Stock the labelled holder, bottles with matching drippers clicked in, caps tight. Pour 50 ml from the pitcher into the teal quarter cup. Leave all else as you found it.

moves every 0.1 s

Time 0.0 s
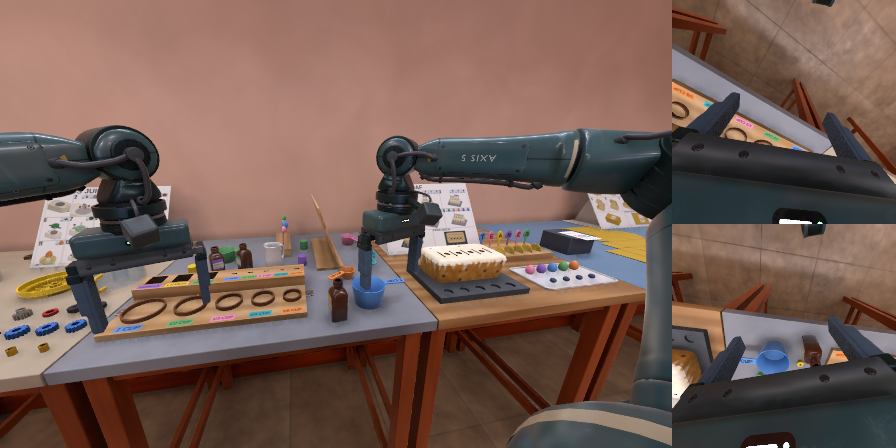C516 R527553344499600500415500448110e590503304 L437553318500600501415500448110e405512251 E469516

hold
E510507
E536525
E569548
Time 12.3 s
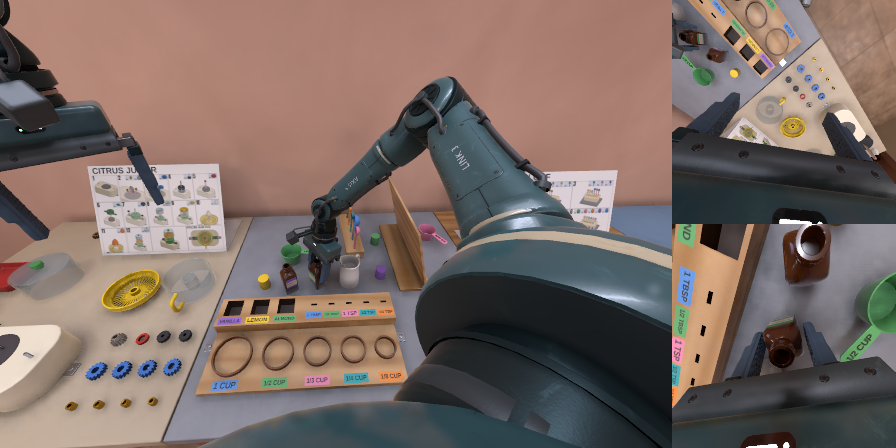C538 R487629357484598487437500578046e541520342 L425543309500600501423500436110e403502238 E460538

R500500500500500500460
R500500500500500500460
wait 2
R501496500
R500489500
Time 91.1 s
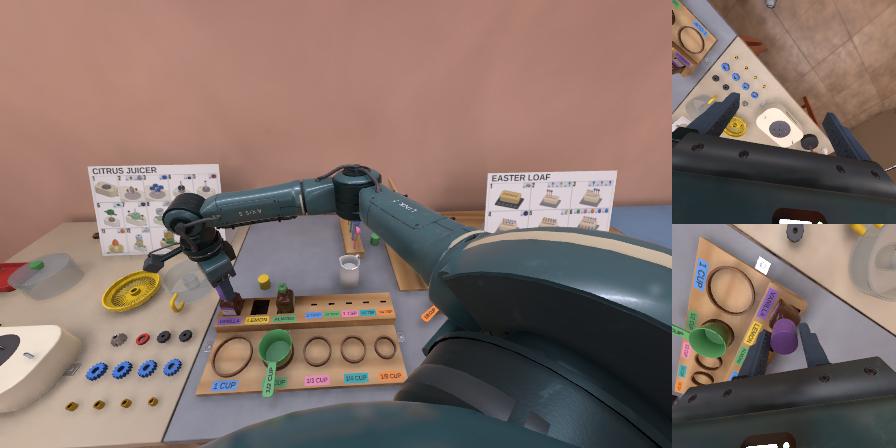C538 R436611329500600500422500563040e510551338 L375542249500600500423500436110e381516180 E460538

R500500500500453501500
R500500500500453501500
R500500500500452500500
R500500500500452500500
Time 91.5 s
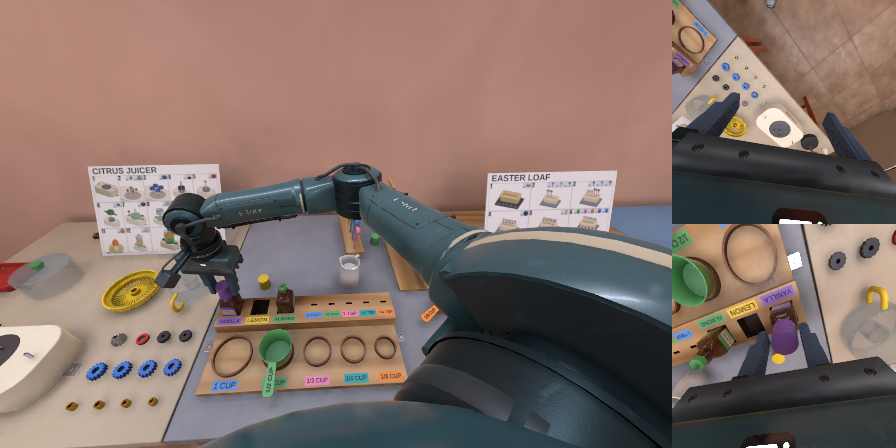C538 R436611329500600500400500498040e510550338 L375542249500600500423500436110e381516180 E460538

R500500500500453500500
R500500500499453500500
R500500500499452500500
R500500500500452501500
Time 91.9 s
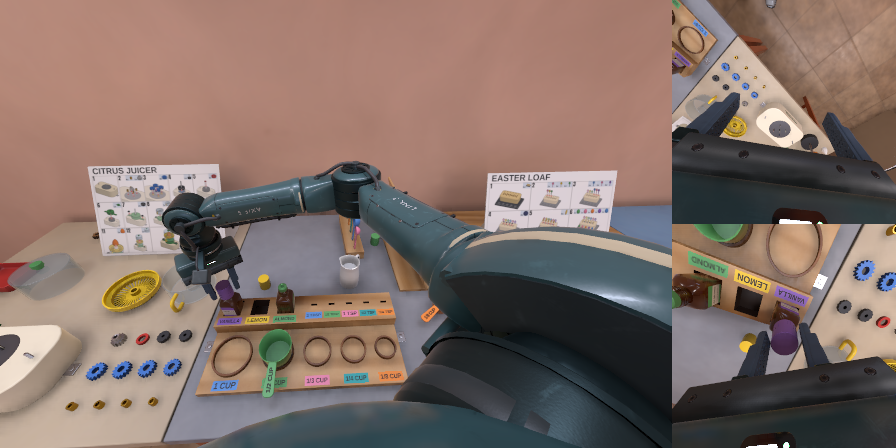C538 R436611329501600500425500434040e510550338 L375542249500600500423500436110e381516180 E460538

R500500500500453501500
R500500500500455500500
R500501500500470500500
R500502500500488500460
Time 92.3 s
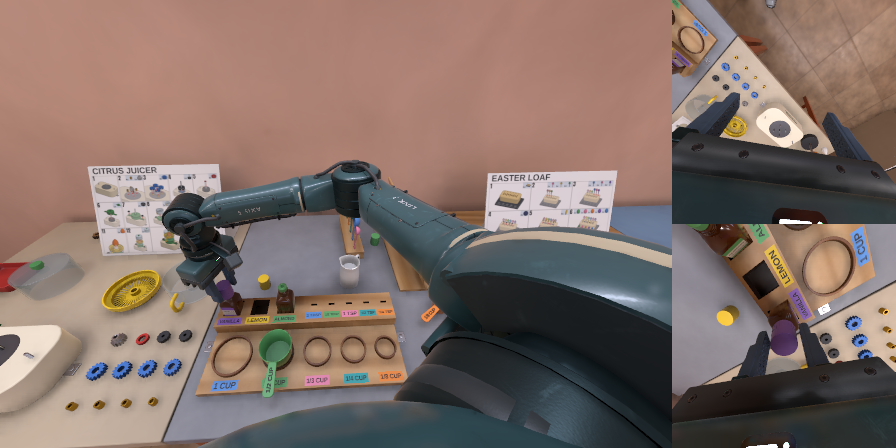C538 R436611329500600500475500403040e510549338 L375542249500600500423500436110e381516180 E460538

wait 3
R500501500
R500502500
R500503500
hold
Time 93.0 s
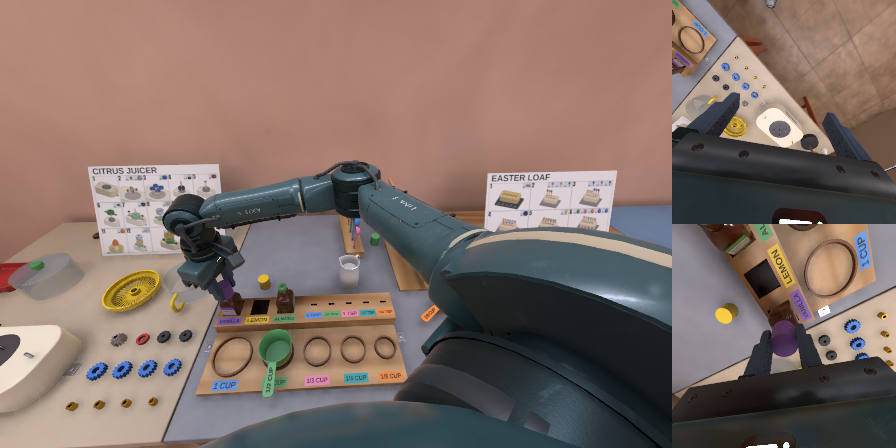C538 R436611329500600500477500403030e510549338 L375542249500600500423500436110e381516180 E460538

R500503500500502500500
R500503500500518500500
R500502500500537500500
R500502500500547500500
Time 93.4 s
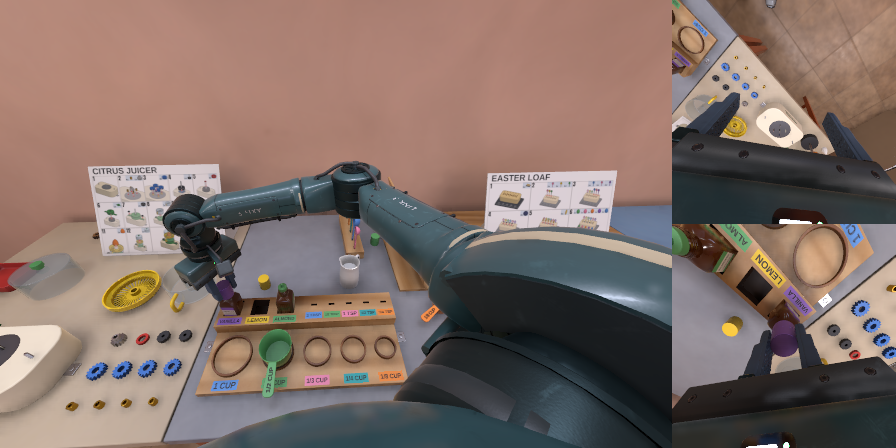C538 R436611329500600500445500416030e510550338 L375542249500600500423500436110e381516180 E460538

R500502500500549499500
R501502501500549499500
R501503501500549499500
R501503501500549499500
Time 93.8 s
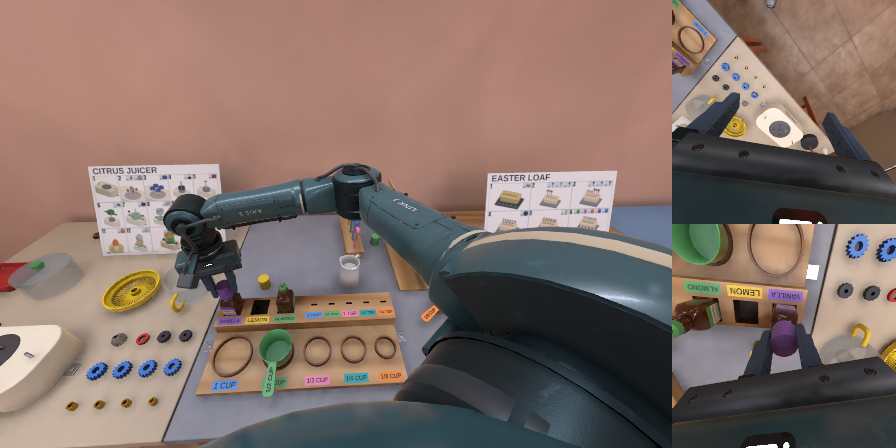C538 R436611329500600500404500472030e510551338 L375542249500600500423500436110e381516180 E460538

R501503500500549499500
R501502500500549499500
R501503500500550499500
R501503500500550498500
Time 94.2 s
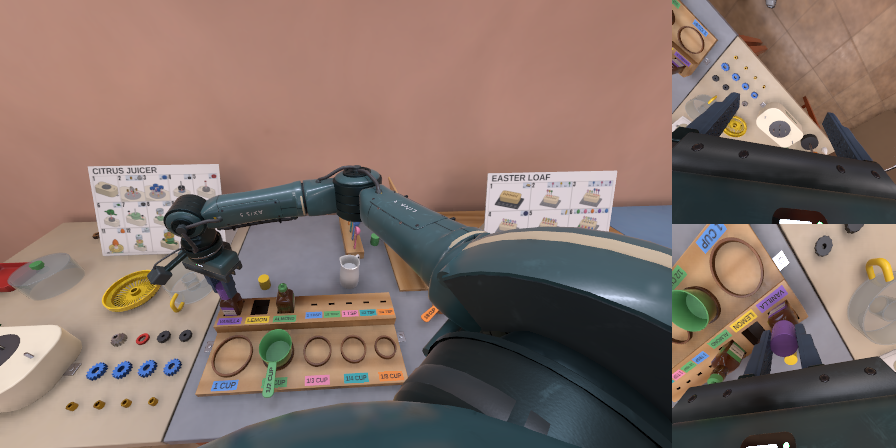C538 R436611329499600500409499542030e511552338 L375542249500600500423500436110e381516180 E460538

R501503500500549498500
R502502500499549499500
R502503500499549499500
R502503500499549498500
